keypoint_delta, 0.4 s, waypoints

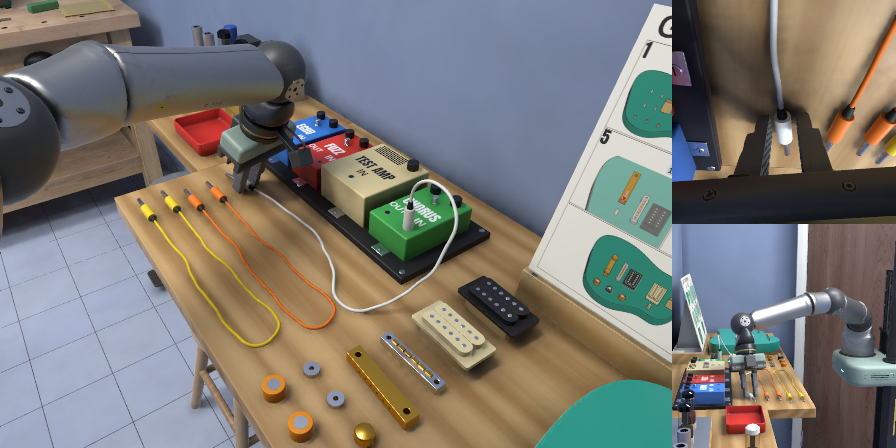R -144 443 703, -31 91 26, -65 0 -76, 21. Camera 458, 0 60 80, 100 0 0

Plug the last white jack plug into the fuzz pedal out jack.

R500501500486501485513501517
